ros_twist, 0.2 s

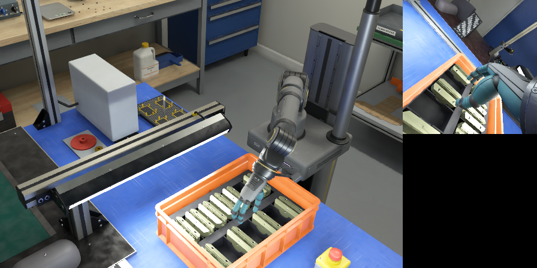R 610 300 167, 5 -1 -100, 100 1 5, 51, tips 13 8 105, 18 71 106, 3 72 105. Base. Camera 1278 831 1051, -55 -59 -59, -75 66 3

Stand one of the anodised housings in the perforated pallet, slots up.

twist: {linear: {x: 0.025, y: 0.009, z: -0.151}, angular: {x: 0.01, y: -0.03, z: -0.01}}
gripper: {position: 0.051}
thumb: {thumb_x: 0.000, thumb_y: 0.000, thumb_z: 0.000}
index: {index_x: 0.000, index_y: 0.000, index_z: 0.000}
middle: {middle_x: 0.000, middle_y: 0.000, middle_z: 0.000}
cmd_vel: {linear: {x: 0.000, y: 0.000}, angular: {z: 0.00}}
